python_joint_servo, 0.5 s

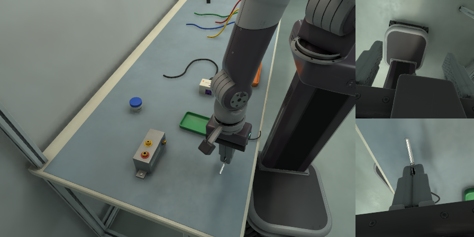R joints 46 15 57 94 18 17 137, 280 -387 895, 3 9 -99, -33 -94 -10, 5. L joints -28 39 17 88 0 36 28, 449 -16 959, 0 0 -100, 0 -100 0, 94. Torso joints 778. Camera 630 -448 1420, -66 -13 -74, -16 99 -3
right.servo_j([0.804, 0.261, 0.989, 1.642, 0.306, 0.305, 2.386])
right.gripper.move(0.005)
left.servo_j([-0.485, 0.689, 0.300, 1.530, 0.000, 0.625, 0.485])
left.gripper.move(0.094)
torso.move(0.778)

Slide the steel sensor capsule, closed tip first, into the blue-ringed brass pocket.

right.servo_j([0.943, 0.246, 1.013, 1.633, 0.608, 0.296, 2.541])
right.gripper.move(0.000)
